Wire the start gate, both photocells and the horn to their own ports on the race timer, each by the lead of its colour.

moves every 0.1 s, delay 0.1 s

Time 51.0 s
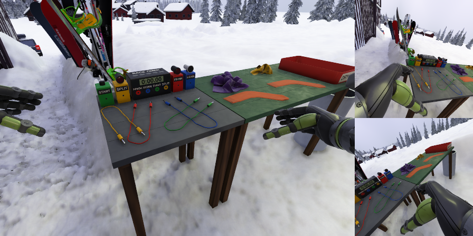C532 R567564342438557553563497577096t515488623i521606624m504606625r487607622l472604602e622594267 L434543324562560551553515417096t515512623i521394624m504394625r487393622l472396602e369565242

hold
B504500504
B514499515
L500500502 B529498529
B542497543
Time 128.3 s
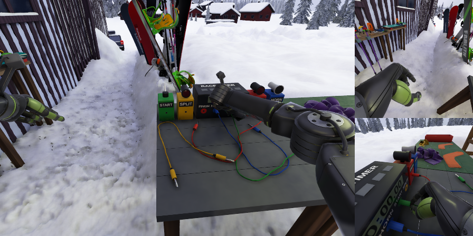C532 R565598415497581559600500505000t511539623i516556626m507545563r490542556l478541551e575554318 L411568363541576550577500437017t515476624i515431626m506457575r490460566l478461560e379574268

R499500503
R499499501
R499499499
R499499498
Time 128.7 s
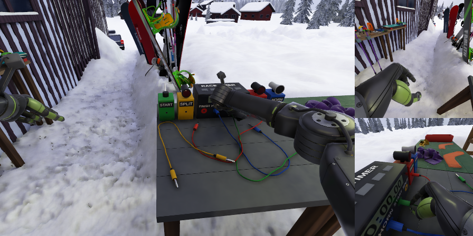C532 R566598414497580560600500505000t512539623i516555626m507545563r490542556l478541551e576553316 L411569363541577550577500437017t515476624i515431626m506457575r490460566l478461560e379574267

hold
hold
L501499499
R499499498 L507504504500496500500
Rt504518493r499501500 L515510511500493500500
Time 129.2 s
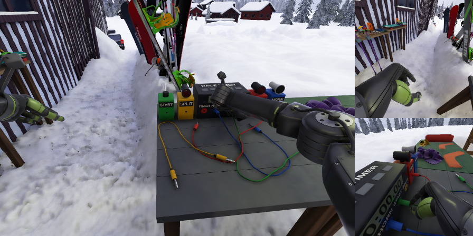C532 R566598413497580560600500506000t513539623i516555626m507545563r490542556l478541551e577553316 L411569362541577550577500437017t515476624i515431626m506457575r490460566l478461560e379574267

Rt503510496i502488495m500500502r500500501l500499501 L525516519501491500500
Rt502496500i500503499m500499507r500499506l501499505 L531522524500489500500
Rt501486501i499513500m500499506l501497506 L535525527500489500500
Rt501484501i499515500m500499508r500499504l501499507 L534524527501490500500
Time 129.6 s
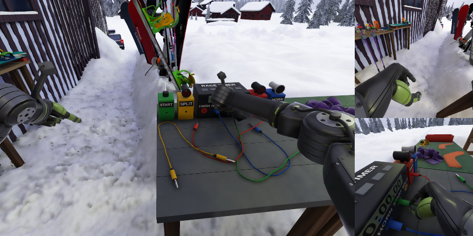C532 R565599413497580560600500506000t514538623i516556625m507545566r490542558l478540552e578553316 L420576370534577554585499447017t515476624i515430626m506457575r490460566l478461560e387578277

R501495497i499513500r500498504 L531522523501490501500
R501491495t500495500i499505500 L526519520500490501500
R502484490501499500500m500500502r500500502l500500501 L519513514500492500500
R502476483501498500500i500499500r500501502 L512508508500494500500e515500511
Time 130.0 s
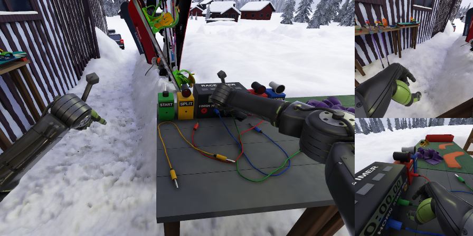C532 R565597412496580560600500506019t515523624i515571625m507543573r490539564l479539559e579552315 L433586381525577559592500460017t515476624i515430626m506457575r490460566l478461560e401583288

R502468472501496500500 L506503503
R500464463501494500500
R500464456502492500500
R500468454502492501500
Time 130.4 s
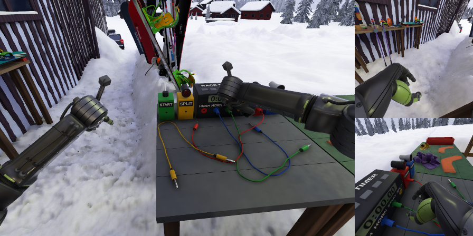C532 R565585401493579561599500512019t515523624i515571625m507543574r490540566l479539559e591545309 L436589383522577560594500466017t515476624i515430626m506457575r490460566l478461560e405583291

R500474457501493501500
R500480462501493500500
R499486471501494500500
R499490481501495500500
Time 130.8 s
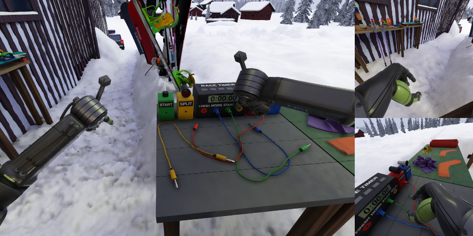C532 R565574384485577562597500523019t515523624i515571625m507543574r490540566l479539559e605540299 L436589384522577560594500465017t515476624i515430626m506457575r490460566l478461560e405583292

R499495490500496500500
hold
R500499499500500500500
hold
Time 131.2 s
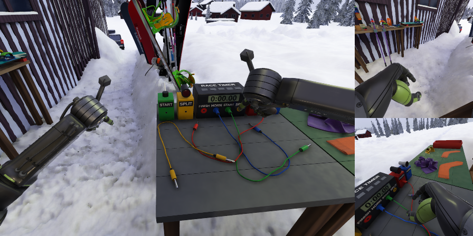C532 R564571379482577562596500528019t515523624i515571625m507543574r490540566l479539559e609540296 L436589384522577560594500465017t515476624i515430626m506457575r490460566l478461560e405583292

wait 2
R499499499
R498499499 L499498499
hold
L499499499
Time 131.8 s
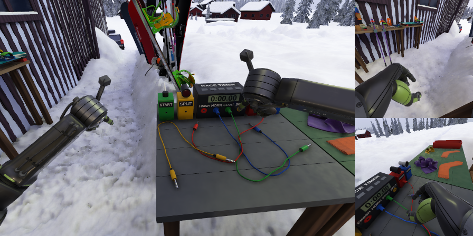C532 R564571379482577562596500528019t515523624i515571625m507543574r490540566l479539559e609540296 L436589384522577560594500465017t515476624i515430626m506457575r490460566l478461560e405583292

R500498499
hold
B500498500
B500491500
B500481500
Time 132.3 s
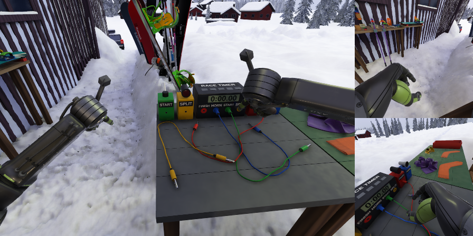C532 R564571379482577562596500528019t515523624i515571625m507543574r490540566l479539559e609540296 L436589384522577560594500465017t515476624i515430626m506457575r490460566l478461560e405583292

B500471500
B500462500
B500454499
B500447499
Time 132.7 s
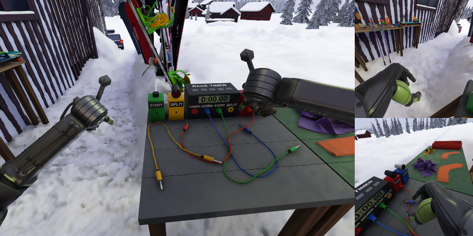C532 R565571379482577562596500528019t515523624i515571625m507543574r490540566l479539559e607540295 L436589384522577560594500465017t515476624i515430626m506457575r490460566l478461560e403583291

B500442500
B501438500
B501436500
B500435500
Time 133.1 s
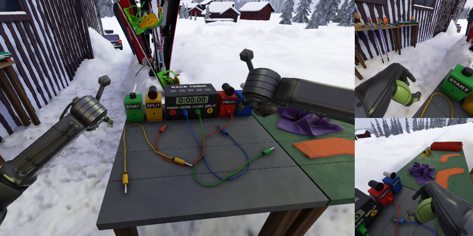C532 R564571379482577562596500528019t515523624i515571625m507543574r490540566l479539559e605540296 L436589384522577560594500465017t515476624i515430626m506457575r490460566l478461560e402583291

B500436500
B500438499
B500442499
B500448500
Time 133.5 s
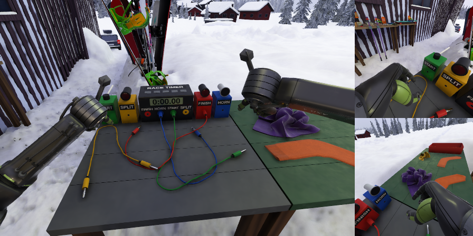C532 R564571379482577562596500528019t515523624i515571625m507543574r490540566l479539559e605540295 L436589384522577560594500465017t515476624i515430626m506457575r490460566l478461560e401583291

B500454500
B500461500
B500471500
B500480500
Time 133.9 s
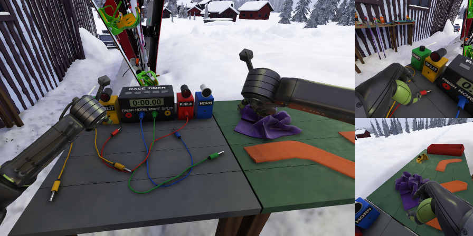C532 R564571379482577562596500528019t515523624i515571625m507543574r490540566l479539559e606540296 L435589384522577560594500465017t515476624i515430626m506457575r490460566l478461560e402583291

B500490500
hold
hold
L495511504500498500500 B500500500
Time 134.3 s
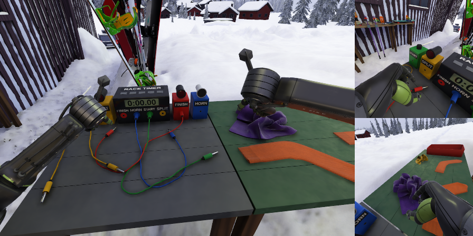C532 R564571379482577562596500528019t515523624i515571625m507543574r490540566l479539559e608540296 L435589384522577560594500465017t515476624i515430626m506457575r490460566l478461560e405583291

L494521510500497500500
L496524510500497499500
L497518507
L498509503501499500500
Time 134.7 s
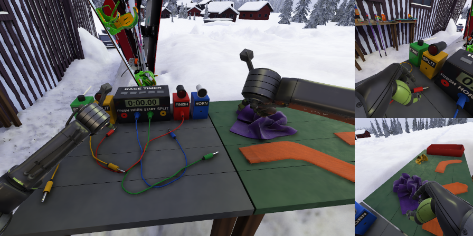C532 R564571379482577562596500528019t515523624i515571625m507543574r490540566l479539559e609540296 L433597387520577561595499469017t515476624i515430626m506457575r490460566l478461560e406586291

L498502500
hold
hold
hold
L500501500500501500500
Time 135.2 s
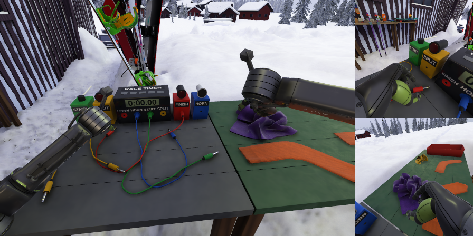C532 R564571379482577562596500528019t515523624i515571625m507543574r490540566l479539559e609540296 L433599388520576561595500469017t515476624i515430626m506457575r490460566l478461560e407587291

L499503502
L498504502500502500500
L499503502500502500500
L499503502500502500500
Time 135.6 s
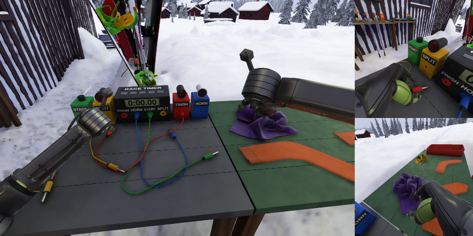C532 R564571379482577562596500528019t515523624i515571625m507543574r490540566l479539559e609540296 L433601389521577561594500467017t515476624i515430626m506457575r490460566l478461560e407587291

L499504502
L498504502500501500500
L499504501500502500500
L500504500
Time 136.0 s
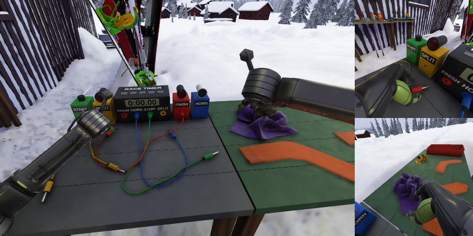C532 R564571379482577562596500528019t515523624i515571625m507543574r490540566l479539559e609540296 L432603390522577560594500465017t515476624i515430626m506457575r490460566l478461560e407588290

L499504500500501500500
L499504501500501500500
L499505501500501500500
L500505500500501500500
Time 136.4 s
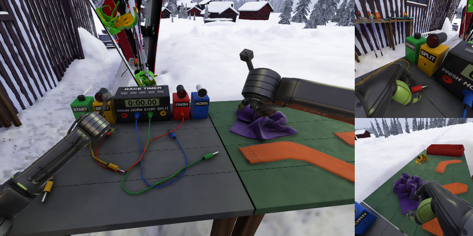C532 R564571379482577562596500528019t515523624i515571625m507543574r490540566l479539559e609540296 L432605391524577560593500463017t515476624i515430626m506457575r490460566l478461560e407589290

L500504500
L499503500
L499502499
L500502499
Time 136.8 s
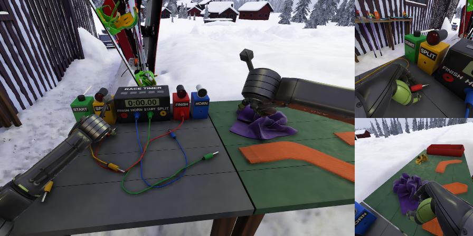C532 R564571379482577562596500528019t515523624i515571625m507543574r490540566l479539559e609540296 L432607391524577559593500463017t515476624i515430626m506457575r490460566l478461560e407590289

L500502499
L500503499e498498500
L500504499e498499499
L500499499e502502500
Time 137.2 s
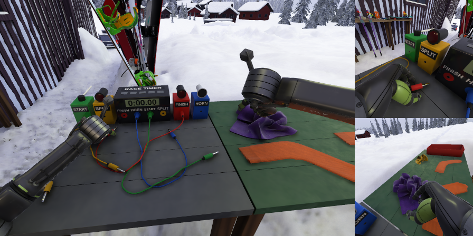C532 R564571379482577562596500528019t515523624i515571625m507543574r490540566l479539559e609540296 L432608391524576560593500463017t516476624i515431626m506457575r490460566l478461560e406590289

hold
L500499500t499501500
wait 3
L500501499
L500502499
Lt499501500
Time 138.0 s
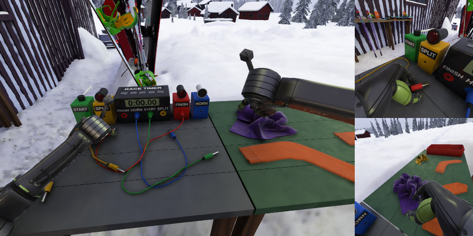C532 R564571379482577562596500528019t515523624i515571625m507543574r490540566l479539559e609540296 L432608391524577559593500463018t516476624i515430626m506457575r490460566l478461560e407590289

Lt498501500
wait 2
L500504499
L500506499t499496500i500505499
Li500506500
hold
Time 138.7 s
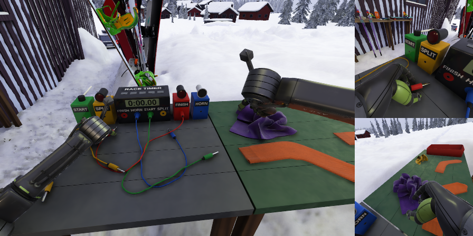C532 R564571379482576562596500528019t515523624i515571625m507543574r490540566l479539559e609540296 L432608391524576560593500463016t516475624i516432625m506457575r490460566l478461560e407591290

L499506500t499495500i500505500
Li500506500
Lt498495500i500506500
Lt498495500i500507500
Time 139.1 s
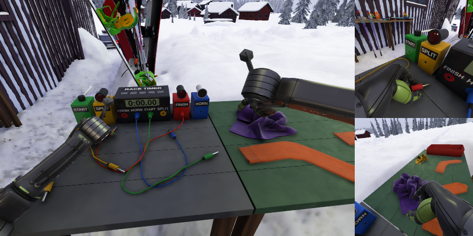C532 R564571379482577562596500528019t515523624i515571625m507543574r490540566l479539559e609540296 L432608392524576560593501463010t517471625i516436626m506457575r490460566l478461560e407591290

Lt498495500i500508499
Lt498495500i500509499
Lt499494500i501509499
Lt499494498i501509497m500500499r500500499
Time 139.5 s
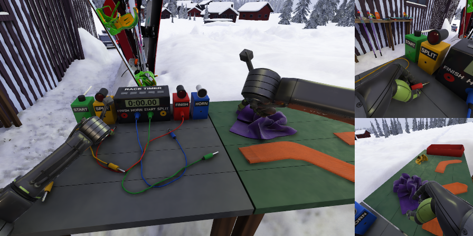C532 R564571379482577562596500528019t515523624i515571625m507543574r490540566l479539559e609540296 L432608392524576560593501463004t516467625i516440627m506457575r490460566l478461560e407591290

Lt500484494i503519492m500500497r500500497l501500498
Lt501474489i505527487
Lt501471487i505528486m500500497r500500497l501500497
L501505499t502471487i506528486m500500497r500500497l501500497
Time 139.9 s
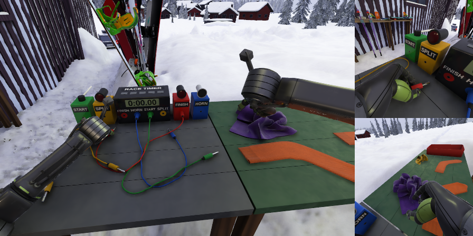C532 R564571379482577562596500528019t515523624i515571625m507543574r490540566l479539559e609540296 L432608392524576560593500463002t517466625i516443626m506456572r490460564l479461558e407591289

L501501499m500500497r500500497
L501497499t501472488m500500497r500500497l500500498
L503491498499497500500m500500497r500500497l500500498
L506485498500493500500t502475490i505525488m500500497l500500498
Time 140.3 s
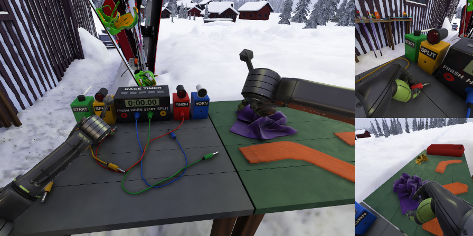C532 R564571379482577562596500528019t515523624i515571625m507543574r490540566l479539559e609540296 L432608391523577559593500463001t516466624i516443626m506456568r490460560l479461555e407590289

L513482497501488499500t501483494i503517493m500500497r500499497l500499498
L518483497500483500500t501486496i502514495m500500497l500499498
L522486497500482500500t502485495i503516494m500500497
L523488498500482500500m500499498r499499499l500499499
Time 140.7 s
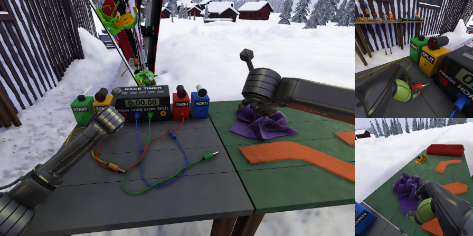C532 R564571379482577562596500528019t515523624i515571625m507543574r490540566l479539559e609540296 L438601390511577563598500483002t515467625i516443626m506456565r490459557l479460552e415588295

L519492499500484500500t502485495i502514495m500499498l500499499
L514495501500487500500r500499499
L507499501500490500500t503486495r500498499l500499499
L503500501500493500500
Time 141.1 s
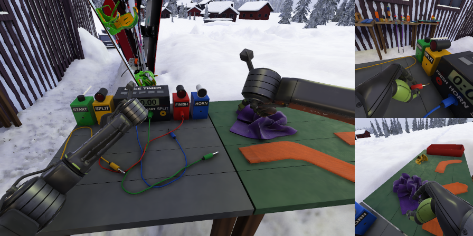C532 R564571379482577562596500528019t515523624i515571625m507543574r490540566l479539559e609540296 L445598391497577564600500504003t515466624i516442626m506455563r490459556l478459551e429584301

L501501502
L501500502500499500500e503495502
hold
L499499499
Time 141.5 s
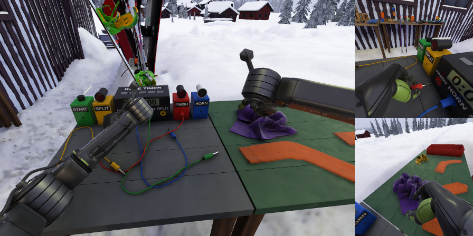C532 R564571379482577562596500528019t515523624i515571625m507543574r490540566l479539559e609540296 L446599392494577564600500509003t516467624i516442626m506455563r490457556l478458551e433583303

hold
hold
hold
hold
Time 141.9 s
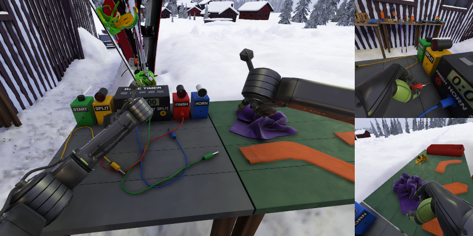C532 R564571379482577562596500528019t515523624i515571625m507543574r490540566l479539559e609540296 L446599392494577564600500509003t516467624i516442626m506455563r490457556l478458551e433582303

L499498504500499500500
L499497509
L499497511
L498497510
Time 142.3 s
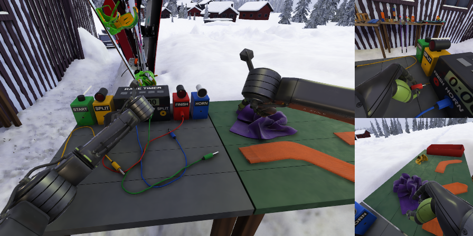C532 R564571379482577562596500528019t515523624i515571625m507543574r490540566l479539559e609540296 L445599394494577563599500510003t516467624i516442626m506455563r490457556l478458551e435581304

L499498507500499500500
L499498504
L499498501
hold
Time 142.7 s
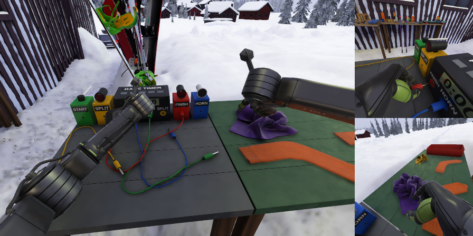C532 R564571378482577562596500528019t515523624i515571625m507543574r490540566l479539559e609540296 L445598398493577563599500511003t516467624i516442626m506455563r490457556l478458551e438578305

hold
hold
hold
L499500499
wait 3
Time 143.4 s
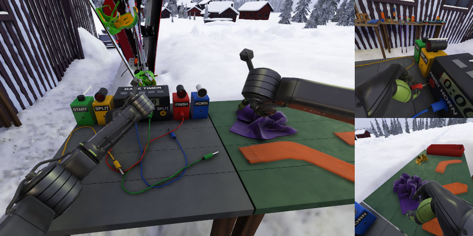C532 R564571379482577562596500528019t515523624i515571625m507543574r490540566l479539559e609540296 L445599398493577563599500511003t516467624i516442626m506455563r490457556l478458551e438578305

L499498499
L499497500501501500500
L499497501
L499499501500501500500
L499499501
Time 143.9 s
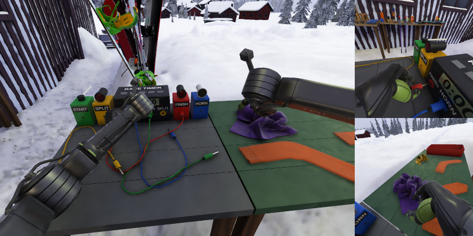C532 R564571379482577562596500528019t515523624i515571625m507543574r490540566l479539559e609540296 L445598398493577564599500510003t516467624i516442626m506455563r490457556l478458551e438578305

L499499501t503486496
L499498501
L499498502
L499499502
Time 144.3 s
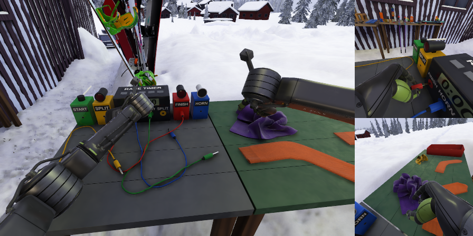C532 R564571379482577562596500528019t515523624i515571625m507543574r490540566l479539559e609540296 L445598399494577564600500510003t516467624i516442626m506455563r490457556l478458551e439577305

L499499502
L499499502
L498499502
L499498502
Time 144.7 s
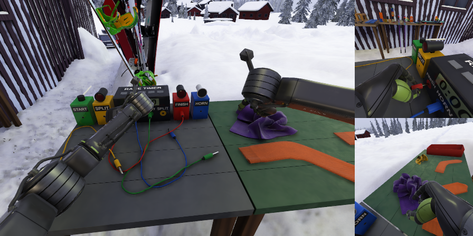C532 R564571378482577562596500528019t515523624i515571625m507543574r490540566l479539559e609540296 L445598401494577564600500510003t516467624i516443626m506455563r490457556l478458551e440576305

L499498502
L499499501
L499499501
hold
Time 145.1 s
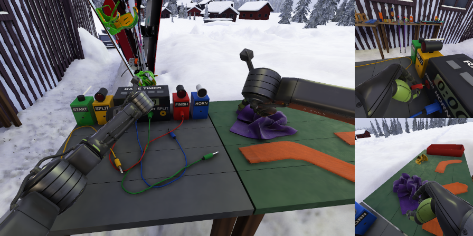C532 R564571379482577562596500528019t515523624i515571625m507543574r490540566l479539559e609540296 L445598402494577564600500510003t516467624i516443626m506455563r490457556l478458551e441576306

L499499499t504483494i503516494
Lt504481493i503518493
hold
hold
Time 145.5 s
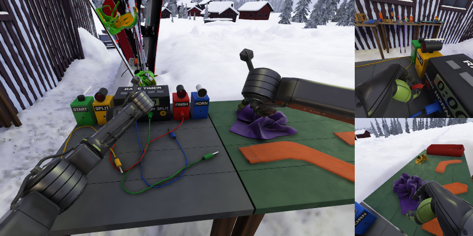C532 R564571379482577562596500528019t515523624i515571625m507543574r490540566l479539559e609540296 L445598402494577564600500510002t516466624i516442626m506455563r490457556l478458551e441575306

Lt503482494
hold
Lt503485496i502515495
Lt503486496i502513496
L500498500
L500498501t504484495i503516494
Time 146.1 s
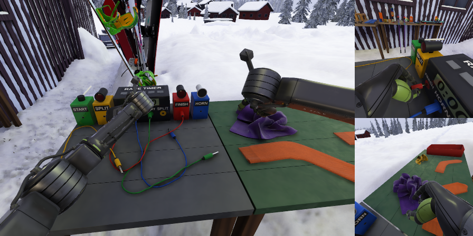C532 R564571379482577562596500528019t515523624i515571625m507543574r490540566l479539559e609540296 L445598402494577564600500510003t516466625i516442626m506455562r490457556l478458551e441576306

L500499501t504482494i504519493
L500499501t504479492i504521491
Lt504477491i503523490
L501498503t504475490i501526488
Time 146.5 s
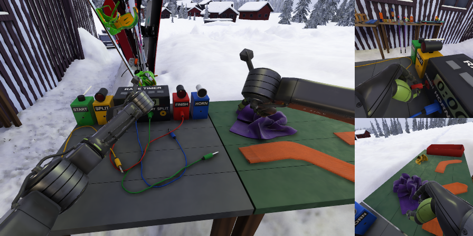C532 R564571379482577562596500528019t515523624i515571625m507543574r490540566l479539559e609540296 L445598402493577563599500510002t517466624i519442626m506455562r490457556l478458551e442575306

Lt504474489i501527487
L501499503t506474489i504526488
L500499504i504526488
L500499504
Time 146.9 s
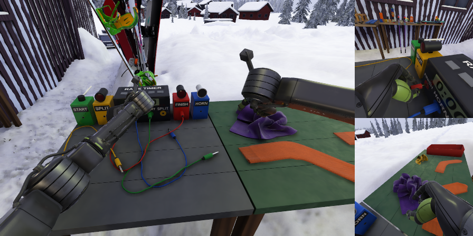C532 R564571379482577562596500528019t515523624i515571625m507543574r490540566l479539559e608540296 L445598403493577563599500510002t515466624i516443626m506455562r490457556l478458551e443574306

hold
L500499501
hold
hold
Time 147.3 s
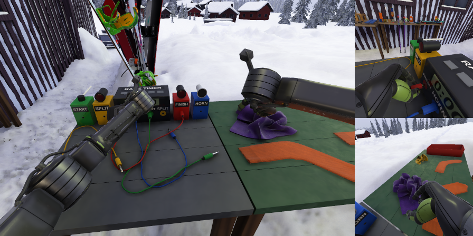C532 R564571379482577562596500528019t515523624i515571625m507543574r490540566l479539559e608540296 L445598404493577563600500510001t516465624i516443626m506455562r490457556l478458551e444574307

Lt505479492i504521491
L500499500t502492498i501508498
Lt500501500i500499500
L500499499t500503500i500498500
L500498498t500505500i499496499
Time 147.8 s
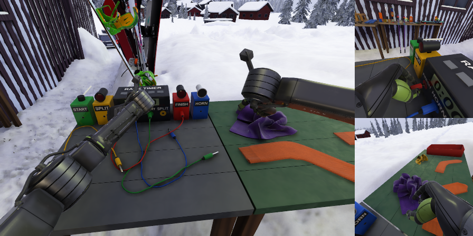C532 R564571379482577562596500528019t515523624i515571625m507543574r490540566l479539559e609540296 L445598404494577564600500510004t516467625i515440627m506455562r490457556l478458551e444574306

L500499495t500507500i499493499m500500502r500501502l500501501
L501500486t500503500m500501507r500502506l501502505
L501501479t500494500i501505500m500501512r500502510l501503509
L500500485t500494500i501506500
